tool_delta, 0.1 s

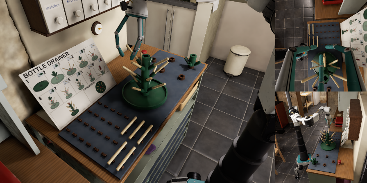R -33 385 653, -19 92 -34, -41 24 88, 38, tips 0 -25 199, 22 12 199, -22 13 199. Camera 723, 0 66 75, 100 0 0

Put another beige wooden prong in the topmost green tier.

R506472553495482478500t500500500i500500500m500500500
